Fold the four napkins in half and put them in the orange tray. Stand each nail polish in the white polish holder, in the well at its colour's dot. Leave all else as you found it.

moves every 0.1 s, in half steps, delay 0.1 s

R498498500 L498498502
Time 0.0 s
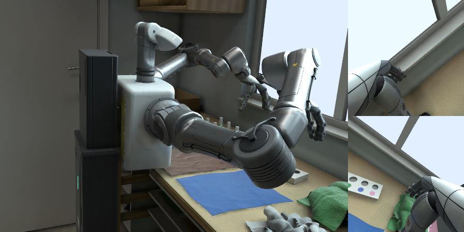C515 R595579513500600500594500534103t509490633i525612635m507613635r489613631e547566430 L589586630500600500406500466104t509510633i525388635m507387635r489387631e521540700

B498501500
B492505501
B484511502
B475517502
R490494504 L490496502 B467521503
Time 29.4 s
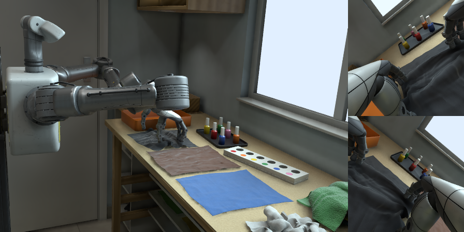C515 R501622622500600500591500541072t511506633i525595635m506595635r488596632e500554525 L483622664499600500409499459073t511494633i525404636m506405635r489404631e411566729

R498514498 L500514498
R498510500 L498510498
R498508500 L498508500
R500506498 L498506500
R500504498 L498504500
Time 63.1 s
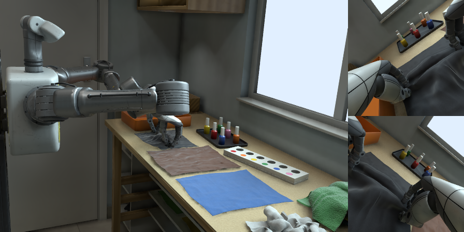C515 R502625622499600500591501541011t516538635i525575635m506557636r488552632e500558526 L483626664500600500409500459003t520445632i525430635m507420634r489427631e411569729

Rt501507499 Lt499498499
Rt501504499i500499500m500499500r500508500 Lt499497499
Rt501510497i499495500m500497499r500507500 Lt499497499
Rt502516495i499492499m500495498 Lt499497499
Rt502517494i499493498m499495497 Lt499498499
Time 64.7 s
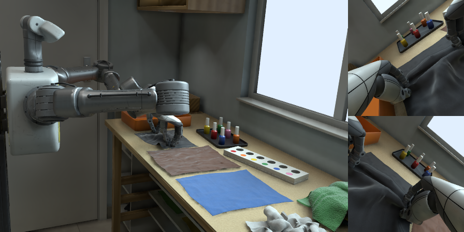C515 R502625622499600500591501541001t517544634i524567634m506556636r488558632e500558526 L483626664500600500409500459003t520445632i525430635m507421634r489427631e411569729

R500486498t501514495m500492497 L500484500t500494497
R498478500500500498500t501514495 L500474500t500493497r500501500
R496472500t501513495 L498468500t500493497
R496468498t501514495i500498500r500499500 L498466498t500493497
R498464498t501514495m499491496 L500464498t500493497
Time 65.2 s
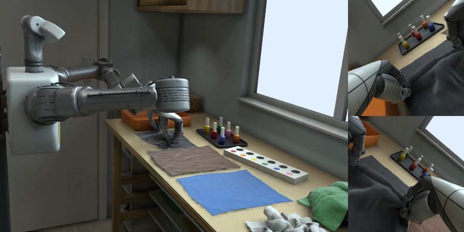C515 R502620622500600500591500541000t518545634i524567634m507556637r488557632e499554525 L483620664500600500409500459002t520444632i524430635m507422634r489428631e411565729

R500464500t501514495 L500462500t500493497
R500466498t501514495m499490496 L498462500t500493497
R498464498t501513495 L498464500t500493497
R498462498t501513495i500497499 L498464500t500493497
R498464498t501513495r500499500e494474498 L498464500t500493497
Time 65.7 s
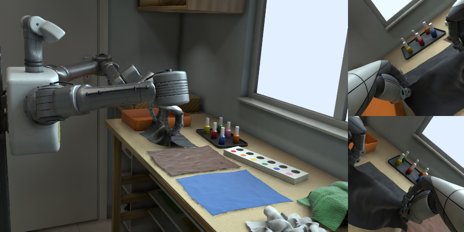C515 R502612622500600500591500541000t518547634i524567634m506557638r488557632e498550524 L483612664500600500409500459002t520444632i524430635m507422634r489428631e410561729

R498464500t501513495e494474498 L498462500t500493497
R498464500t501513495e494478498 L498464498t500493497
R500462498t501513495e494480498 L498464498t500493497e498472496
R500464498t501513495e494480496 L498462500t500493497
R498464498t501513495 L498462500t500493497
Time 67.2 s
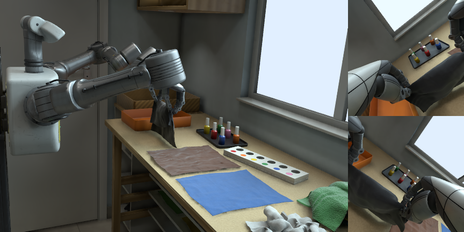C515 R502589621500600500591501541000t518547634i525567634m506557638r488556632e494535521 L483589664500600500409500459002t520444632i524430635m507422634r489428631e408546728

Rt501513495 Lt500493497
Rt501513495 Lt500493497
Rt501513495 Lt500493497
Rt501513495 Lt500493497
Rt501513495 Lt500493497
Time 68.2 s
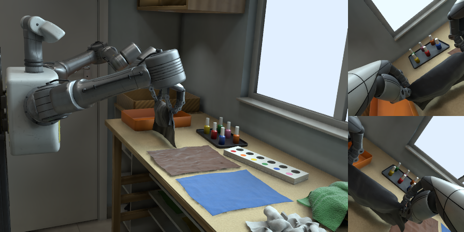C515 R502589621500600500591500541000t518547634i525567634m506557638r488556632e494535522 L483589664500600500409500459002t520444632i524430635m507422634r489428631e407545728

Rt501513495 Lt500493497
Rt501513495 Lt500493497
Rt501513495 Lt500493497
Rt501513495 Lt500493497
Rt501513495 Lt500493497
R500498496t501513495 L498498496500498500500t500493497
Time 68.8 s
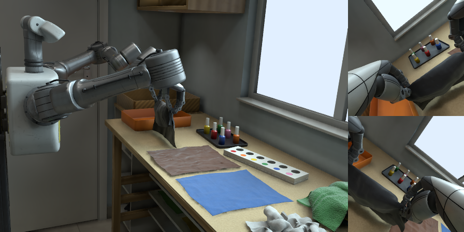C515 R502589621500600500591500541000t518547634i525567634m506557638r488556632e494535522 L483589664500600500409500459002t520444632i524430635m507422634r489428631e407545728

R504496494500496498500t501513495 L498496490500494500500t500493497
R510492492502490500500t501513495 L498492484502490500500t500493497
R518490488502484500500t501513495 L496490478502486500500t500493497
R524488486500480500500t501513495 L494488472500482500500t500493497
R526488484500478500500t501513495 L494486466500478500500t500493497
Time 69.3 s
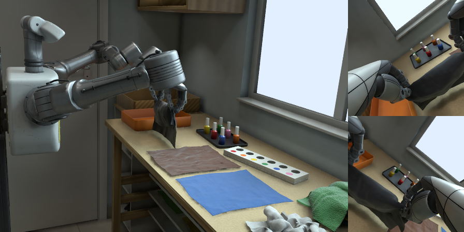C515 R505588619500600500588500548000t518547634i525567634m506557638r488556632e493536516 L483588661500600500412500452002t520444632i524430635m507422634r489428631e412543724

R526486486500476500500t501513495 L496486464500476500500t500493497
R528484484500476500500t501513495e490502468 L496486462500476500500t500493497e538468458
R528484486502476500500t501513495e490500472 L496484462500476500500t500493497e532452454
R526482488502476500500t501513495 L496482462500476500500t500493497e526442450
R526482488500476498500t501513495 L496482460500476500500t500493497e522440446
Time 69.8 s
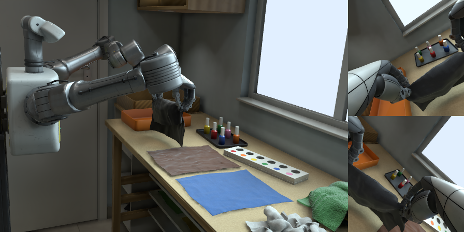C515 R512585616500600500577500564000t518547634i525566634m506557638r488556632e491537510 L482585653500600500423500436002t520444632i524429635m507422634r489428631e419536715

R526484488500476500500t501513495 L498484460500476500500t500493497e520440442
R524488488500476500500t501513495 L498486460500476500500t500493497e518442440
R524492490502476500500t501513495 L498490460500476500500t500493497e518444436
R522496492502478500500t501513495 L498496460500476500500t500493497e516448434
R522496492500478500500t501513495 L500498460500476500500t500493497e513452432
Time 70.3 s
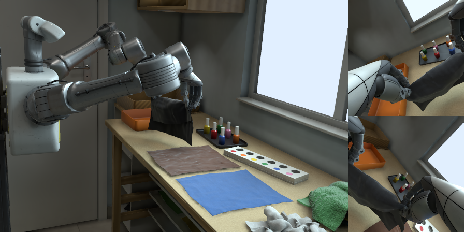C515 R520582613500600500560500580000t518547634i525566634m506557638r488556632e489538504 L482581641500600500440500420002t520444632i524429635m507422634r489428631e425518697

R520498492500476498500t501513495 L500498458500478500500t500493497e513454428
R520498492500476498500t501512495 L500496458500478500500t500493497e513462430
R520498492500476500500t501511496 L502496458500476500500t500493497e515472432
R520498494500476500500t501511496 L502498458500476500500t500493497e513474428
R518498496500476500500t501511496 L504498458500476500500t500493497e511474428
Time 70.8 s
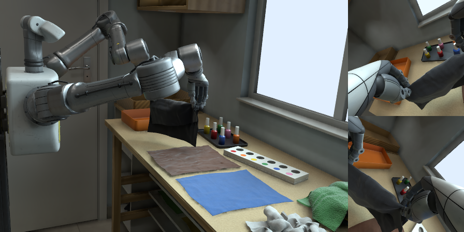C515 R526582611500600500541500591000t518549633i525565634m506557638r488556632e489540503 L483581630500600500459500409002t520444632i524429635m507422634r489428631e428508679

R516498496500476500500t501511496 L504498458500476500500t500493497e511480430
R514496496500478500500t501511496 L504498460500478500500t500493497e509484432
R512498496500482500500t501511496 L504498466500482500500t500493497e508486440
R508498498500484500500t501511496 L502498474500486500500t500493497e504490450
R506498500500488498500t501511496 L500498480500488500500t500493497e502492460
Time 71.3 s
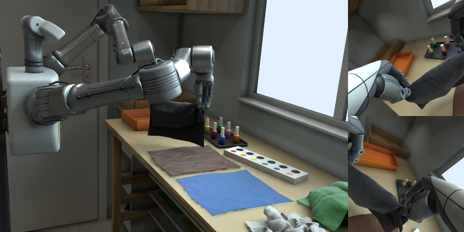C515 R530582609500600501524500597000t518549633i525565634m506557638r488556632e490542504 L484581621500600500476500403002t520444632i524429635m507422634r489428631e429503665

R502498500498492498500t501511496 L500498488500492498500t500493497e500494470
Rt501511496 Lt500493497
R498498500500500500500t501511496i499498500 Lt500493497
Rt501511495r500499500 Lt500493497
Rt501511495 Lt500493497
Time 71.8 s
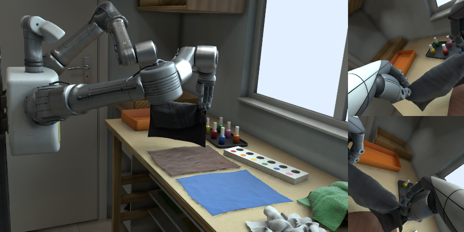C515 R531582609500600500518500598000t518550633i524565634m506558638r488556632e491543505 L485581618500600500482500402002t520444632i524429635m507422634r489428631e429501659

Rt501511496i500497499 Lt500493497i500506498
Rt501511496 L496498500t500493497
Rt501511496 Lt500493497
Rt501511496 L496498502t500494497
Rt501511496 Lt500494497
Rt501511496 Lt500494497
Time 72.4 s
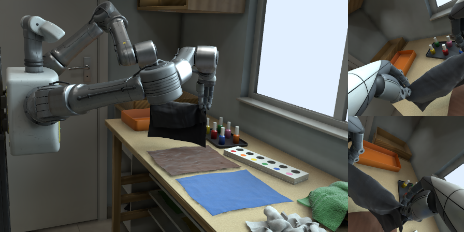C515 R531582609500600500519500598000t519550633i524565634m506558639r488555632e491543505 L485581618500600500482500402002t520444632i525429635m507422634r489428631e429501659

Rt501511495 Lt500494498i499506499
Rt501511495 Lt500494498
Rt501511495 Lt500494497
Rt501511496 Lt500493497m500501500
Rt501511496 Lt500493497r500501500 B500500501
Rt501511496 Lt500493497 B502498508
Rt501511495 Lt500493497 B504494520
Rt501511495 Lt500493497 B507489533
Rt501511495 Lt500493497 B509486546
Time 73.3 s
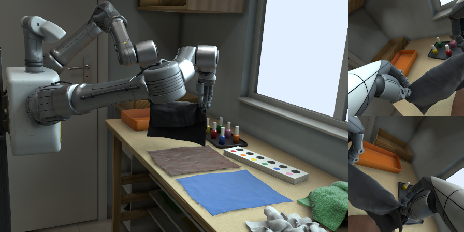C515 R532582614500600500515500599000t519550633i524565634m506557638r488555632e494543508 L485581622500600500485500401001t520444632i525430635m507423634r489429631e428501660

Rt501511496 Lt500493497 B512483557
Rt501511496 Lt500493497 B515480567
Rt501511496 Lt500493497 B516478573
Rt501511496 Lt500493497 B517477578
Rt501511495 Lt500493497 B517477580
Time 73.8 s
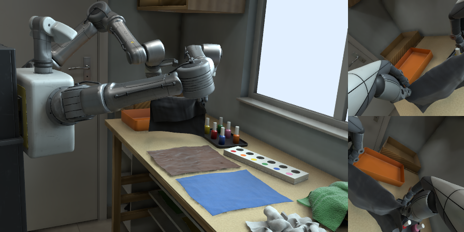C515 R532582646500600500493500600000t519550633i524565634m506558638r488555632e517543532 L484582642500600500508500400001t520444632i525430635m507423634r489429631e421501666

Rt501511495 Lt500493497 B517477579
Rt501511495 Lt500493497 B517478576
Rt501511496 Lt500493497 B516479570
Rt501511496 Lt500493497 B513481561
Rt501511496 Lt500493497 B511484552
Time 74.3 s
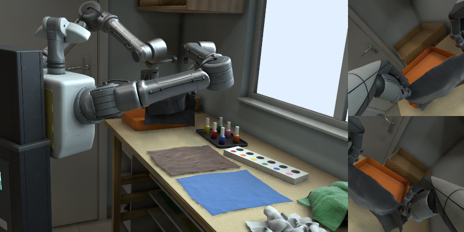C515 R521582685500600500464500593000t519550633i524565634m506557638r488555632e541542576 L477582669500600500536500407001t520444632i525429635m507423634r489429631e407501674

Rt501511496 Lt500493497 B508488540
Rt501511496 Lt500493497 B505492527
Rt501511496 Lt500493497 B502497513
R496496498t501510495 Lt500493497
Rt501510495 Lt500493497
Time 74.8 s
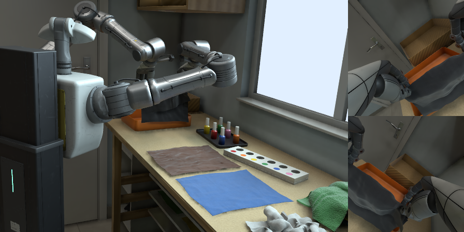C515 R515582696500600500456500590000t519551633i524565634m506558639r488555632e545542588 L472581675500600500544500410001t520444632i525429635m507423634r489429631e403501675

Rt501510495 Lt500493497
Rt501511496 Lt500493497
Rt501511496 Lt500493497
Rt501511496 Lt500493497
Rt501511496 Lt500493497
Rt501511496 Lt500493497
Rt501511496 Lt500493497
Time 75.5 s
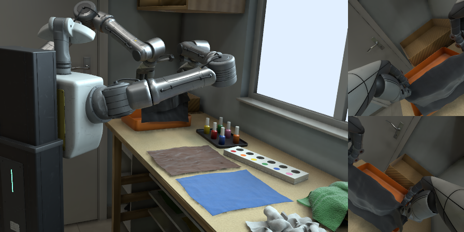C515 R515582696500600500457500590000t519550633i524565634m506557639r488555632e545542588 L473581675500600500543500410001t520444632i525429635m507423634r489429631e403501675

Rt501511496 Lt500493497
R496494500t501511496 Lt500493497
R496484500t501511496 L496492500t500493497
R496472500t501510495 L496486500t500493497
R494462502t501510495 L496482502t500493497
R492458504t501510495 L494482504t500493497
R490458508t501511496 L494484508t500493497
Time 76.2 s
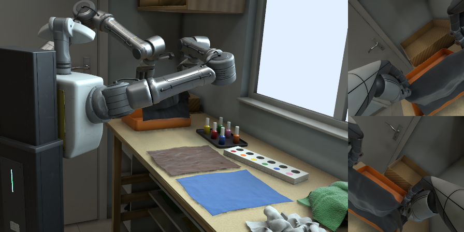C515 R515576696500600500457500590000t519550633i524565634m506557638r488555632e544541589 L472579676500600500544500410001t520444632i525429635m507423634r489429631e403500675

R488466512t501511496 L492488512t500493497
R486476516t501511496 L492492516500498500500t500493497
R486486520t501511496 L488496520t500493497
R484496526t501511496 L486502526t500493497
R482506526500498500500t501511496 L484512526t500493497
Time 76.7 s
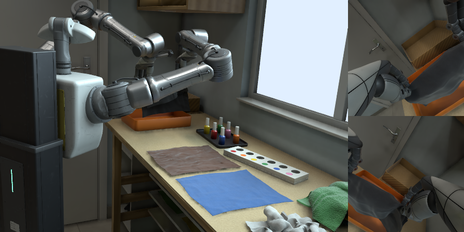C515 R512570701500600500456500590000t519550633i524565634m506557638r488555632e541538595 L471577681500600500544500410001t520444632i525429635m507423634r489429631e399500677

R488516516t501511496 L488522516t500493497
R494524504t501511496 L494530504t500493497
R500534496t501510496e504510498 L498538498t500493497
R500540496t501510495 L498542496t500493497
R496542498t501510495 L498542498t500493497
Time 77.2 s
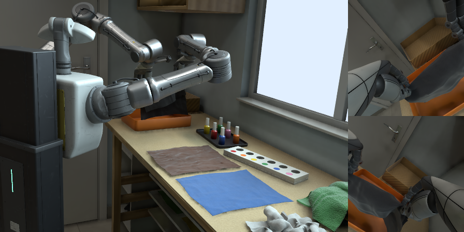C515 R511577703500600500456500590000t519550633i524565634m506558639r488555632e542541596 L469586682500600500544500410001t520444632i525429635m507423634r489429631e400504680

R494538502t501510496 L496536502t500493497
R494532504t501511496 L496528502t500493497
R490524512500496500500t501511496 L494520504500496500500t500493497
R486520522t501511496 L492514510t500493497
R482518530500494498500t501511496 L488512516500494498500t500493497
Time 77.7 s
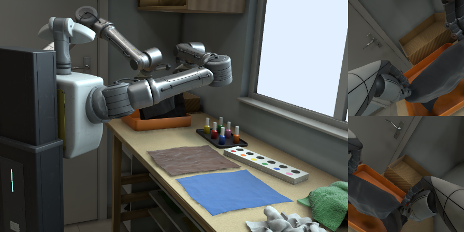C515 R510586705500600500454500589000t519550633i524565634m506557638r488555632e542545599 L469593684500600500546501411001t520444632i525429635m507423634r489429631e402507682

R480518534500494498500t501511496 L488510518500494498500t500493497
R480518534500494500500t501511496 L488508516500494500500t500493497
R482520530t501510496 L490508514500496500500t500493497
R484522524502496500500t501510495 L492508512500496500500t500493497
R484526522t501510495 L492508510500496500500t500493497
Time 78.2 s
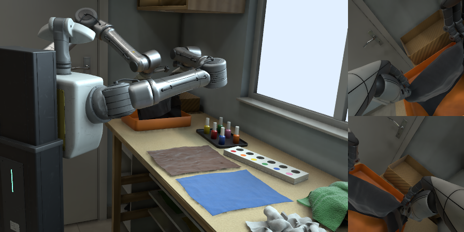C515 R506591714500600500450500587000t519550633i524565634m506558639r488555632e539548608 L467596688500600500550500413001t520444632i525429635m507423634r489429631e401508684

R486526520500496500500t501511496 L492508508500496500500t500493497
R488524518t501511496 L492508508t500493497
R490518512t501511496e492508518 L494506508500498500500t500493497
R492512508502498498500t501511496 L496502504500498500500t500493497
R494508504t501511496 L496500502t500493497
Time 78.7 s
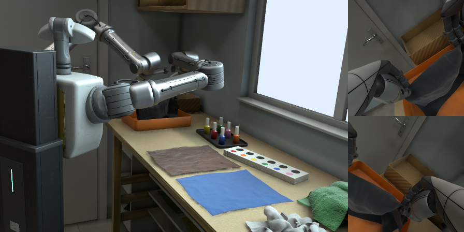C515 R504597718500600500448500586000t519550633i524565634m506557638r488555632e537551612 L466598690500600500552500415001t520444632i525429635m507423634r489429631e401510686

Rt501511496 Lt500493497
Rt501510495 Lt500493497
Rt501510495 Lt500493497
Rt501510496 Lt500493497
Rt501511496 Lt500493497
Rt501511496 Lt500493497
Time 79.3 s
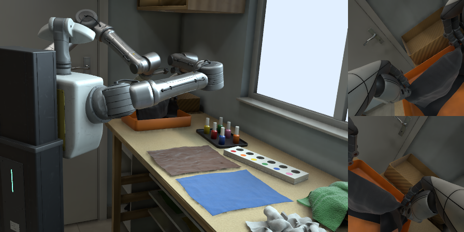C515 R503598718500600500448500585000t519550633i524565634m506557638r488555632e537551612 L466598690500600500552500415001t520444632i525429635m507423634r489429631e401510686

R496496500t501511496 Lt500493497
Rt501511496 Lt500493497
Rt501511496 Lt500493497
Rt501511496 Lt500493497
Rt501510496 Lt500493497
Rt501510495 Lt500493497
R498492498t501510495 L498496498t500493497
R498486498t501510496 L498492498t500493497
R498476496t501511496 L498488498t500493497
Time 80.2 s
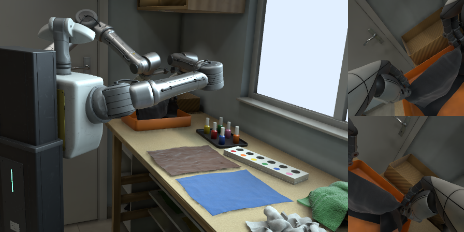C515 R503597718500600500448500585000t519550633i524565634m506557638r488555632e537551612 L466598690500600500552500415001t520444632i525429635m507423634r489429631e401510686

R498468494500502500500t501511496 L498486498500502500500t500493497
R500462492t501511496 L498484498t500493497
R502462490500502500500t501511496 L498482496500502500500t500493497
R502462488500502500500t501511496 L500482494500502500500t500493497
R504464484t501511496 L500482494t500493497
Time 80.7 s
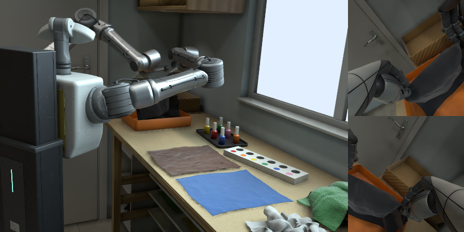C515 R504590717500600500449500586000t519550633i524565634m506557638r488555632e537548611 L466595690500600500551500414001t520444632i525429635m507423634r489429631e400508685

R504466484498502500500t501510496 L500484494500502500500t500493497
R506470484498504500500t501510496e500482490 L500484492500504498500t500493497
R506472482500504500500t501510495 L502484492500504498500t500493497
R506472478500504500500t501510496 L502484490500504500500t500493497
R508476474500504500500t501510496 L504486488500504500500t500493497
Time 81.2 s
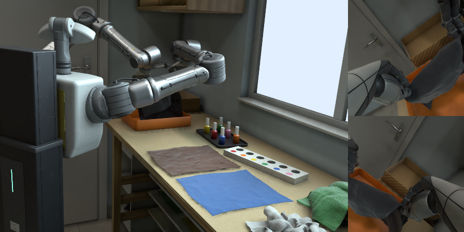C515 R506582713500600500451500587000t519550633i524565634m506557639r488555632e538543607 L467591688500600500549500413001t520444632i525429635m507423634r489429631e399506684

R510476472500504500500t501511496 L506486486500504500500t500493497
R512478468500506500500t501511496 L506486484500506500500t500493497
R512480466t501511496 L506488482500506500500t500493497
R514484466500504500500t501511496 L504490482500506500500t500493497
R512488468500506500500t501510496 L504492484500504500500t500493497e508496490
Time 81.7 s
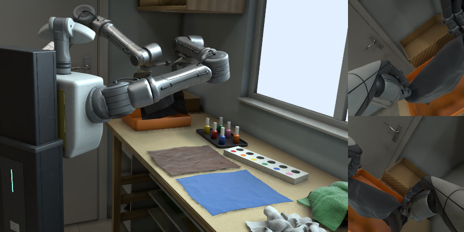C515 R510576705500600500455500589000t519551633i524565634m506558639r488555632e541541598 L469587684500600500544500410001t520444632i525429635m507423634r489429631e400505681

R510498474t501510496 L504498486500504500500t500493497e508498492
R508506478498504498500t501510496 L502502490500504500500t500493497e506502496
R504510484t501510496 L500506494t500493497
R502508490500502500500t501510496 L498504496500502498500t500493497
R500506494t501510496 Lt500493497
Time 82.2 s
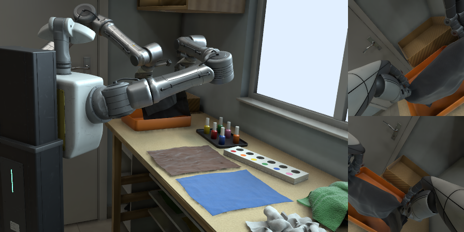C515 R512577699500600500458500591000t519551633i524565634m506558639r488555632e543541592 L470588682500600500542500409001t520444632i525429635m507423634r489429631e401504680

Rt501510496 L496500498t500493497
Rt501510496 Lt500493497
Rt501510496 Lt500493497
Rt501510496 Lt500493497
Rt501510496 Lt500493497
Rt501510496 Lt500493497
Rt501510496 Lt500493497
Rt501510496 Lt500493497
R496500502t501510496 Lt500493497
R494506502t501510496 L494500498t500493497
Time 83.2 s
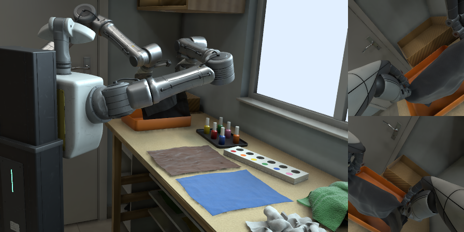C515 R513578699500600500459500591000t519551633i524565634m506558639r488555632e543541592 L470588681500600500541500409001t520444632i525429635m507423634r489429631e401504680

R492514504t501510496 L492504498500498500500t500493497
R490518506500498500500t501510496 L492506498t500493497
R488522508500496500500t501510496 L492508498500496500500t500493497
R488526510t501510496e498508514 L490510500t500493497
R488528508500498500500t501510496 L490512500500498500500t500493497
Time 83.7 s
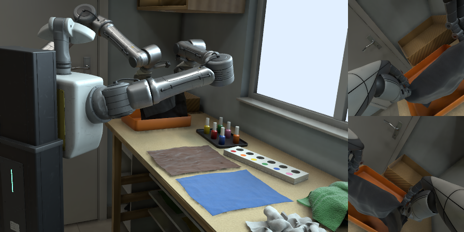C515 R511583701500600500457500590000t519551633i524565634m506558639r488555632e543543594 L469590681500600500543500410001t520444632i525429635m507423634r489429631e401505680

R490526508t501510496 L490512502500498500500t500493497
R492528508500498500500t501510496 L490514504t500493497
R492528508t501510496 L490518506t500493497
R490528508t501510496 L492520508t500493497
R488524510500498498500t501510496 L492520506500498500500t500493497
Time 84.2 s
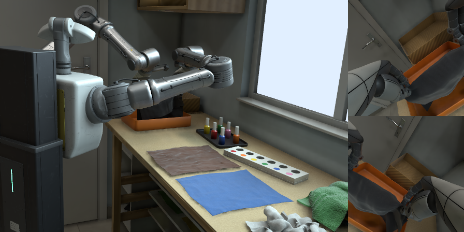C515 R509590703500600500456500590000t519551633i524565634m506558639r488555632e543546597 L467594682500600500544500410001t520444632i525429635m507423634r489429631e401506682

R488522516502496498500t501510496 L494522504500494500500t500493497
R488518520502494500500t501510496 L496524502500494500500t500493497
R486518522498494500500t501510496 L496522504498496500500t500493497
R484514522496496498500t501510496 L494516506496496498500t500493497
R484514524496498496500t501510496 L490512514496498496500t500493497
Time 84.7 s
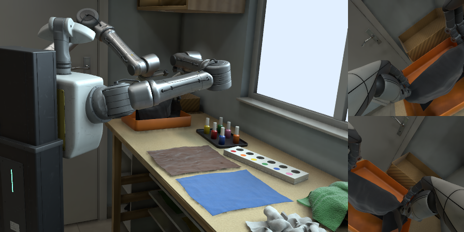C515 R507596708500600499452501588000t519551633i524565634m506558639r488555632e542549603 L467600684500600499547499412001t520444632i525429635m507423634r489429631e403510684

R484512524496500496500t501510496 L486512520494500496500t500493497
R486510522496502496500t501510496 L484508524494500496500t500493497
R486508518496502496500t501510496 L484506524t500493497
R490506514496500498500t501510496 L488502520496500498500t500493497
R492504510t501510496 L490500514t500493497
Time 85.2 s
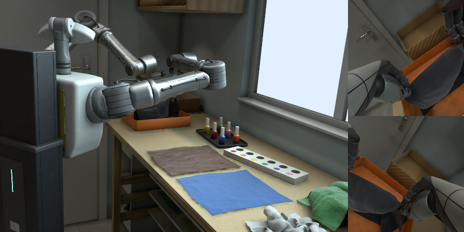C515 R504600713503600495453506588000t519551633i524565634m506558639r488555632e538550610 L464603689503600495548494412001t520444632i525429635m507423634r489429631e398511690

Rt501510496 L494498508t500493497
R496498500500500498500t501510496 Lt500493497
Rt501510496 Lt500493497
Rt501510496 Lt500493497
Rt501510496 Lt500493497
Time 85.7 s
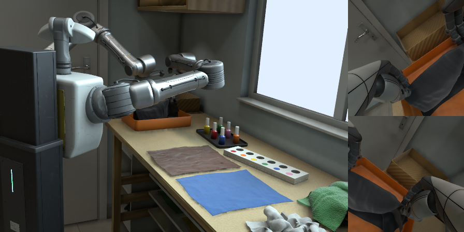C515 R503600714504600494453507588000t519551633i524565634m506558639r488555632e538550611 L463603691503600494548493412001t520444632i525429635m507423634r489429631e397512690

Rt501510496 Lt500493497
R496500504t501510496 L496500504500500498500t500493497
R494502508498500500500t501510496 L494502508498500498500t500493497
R490504514496500498500t501510496 L490504514496500498500t500493497
R488506520496500498500t501510496e482498528 L486504520496500498500t500493497
R488508522496500496500t501510496 L484506524496500498500t500493497
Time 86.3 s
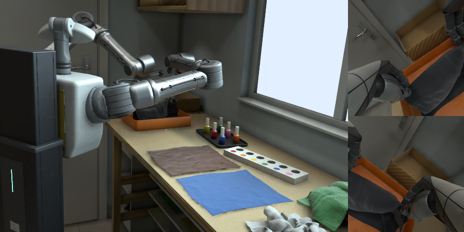C515 R502601717504600492453509588000t519551633i524565634m506558639r488555632e536551614 L462604693504600492547491412001t520444632i525429635m507423634r489429631e395512692

R486508524496500496500t501510496 L486508526496500496500t500493497
R486510524496502496500t501510496 L486508526496502496500t500493497
R486512526496502498500t501510496 L484508526494502496500t500493497
R486512524496500498500t501510496 L484510526t500493497
R486512524496500498500t501510496 L486510526498500498500t500493497
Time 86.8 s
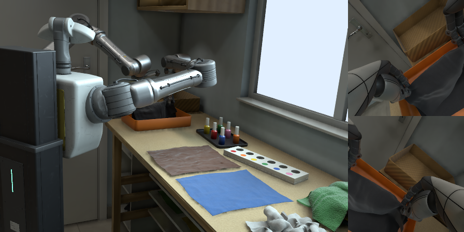C515 R499604724506599488453514587000t519551633i524565634m506558639r488555632e530551623 L459606700507599487546486413001t520444632i525429635m507423634r489429631e388515698

R486514522t501510496 L486512526498500498500t500493497
R488516522498502498500t501510496 L486512526498500498500t500493497
R488518522t501510496 L486514524498500498500t500493497
R486518520498500498500t501510496 L488514522498500498500t500493497e490512512
R490518518t501510496 L488516520t500493497e492512510
